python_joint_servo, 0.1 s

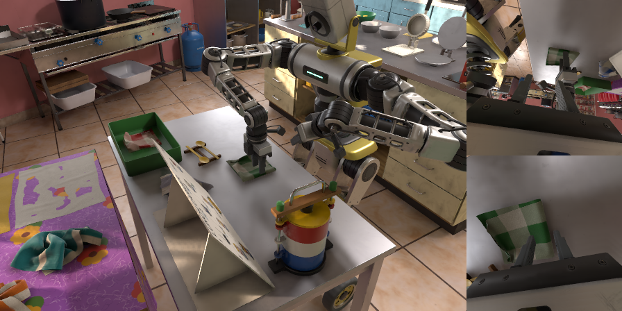R joints 95 13 -111 106 -85 72 -84, 333 -9 41, -9 -5 -99, 10 99 -6, 37. L joints 68 78 -61 134 125 -67 -49, 279 140 207, -13 -70 -71, 98 -18 0, 48. Torso joints 427. Base. Camera 920 800 757, -43 -71 -56, -84 53 -4
right.servo_j([1.657, 0.221, -1.937, 1.848, -1.483, 1.261, -1.462])
right.gripper.move(0.037)
left.servo_j([1.192, 1.354, -1.062, 2.345, 2.181, -1.171, -0.854])
left.gripper.move(0.048)
torso.move(0.427)
base.move(0.000, 0.000, 0.000)

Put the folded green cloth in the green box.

right.servo_j([1.628, 0.219, -1.957, 1.842, -1.523, 1.230, -1.456])
